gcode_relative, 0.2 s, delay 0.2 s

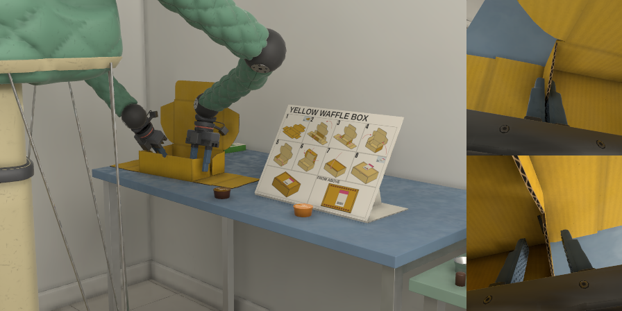R 553 300 45, -20 -9 -98, 39 -92 0, 46. L 531 563 43, 60 24 -76, 38 -93 0, 2. Base. Camera -364 -1690 509, 46 87 -19, 88 -47 -1

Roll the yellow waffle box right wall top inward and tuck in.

T1 G91 G1 X-3.3 Y-15.7 Z26.5 A3.3 B-7.5 C0.2 S45.7
T2 G91 G1 X0.0 Y0.0 Z0.0 A0.0 B0.0 C0.0 S0.4
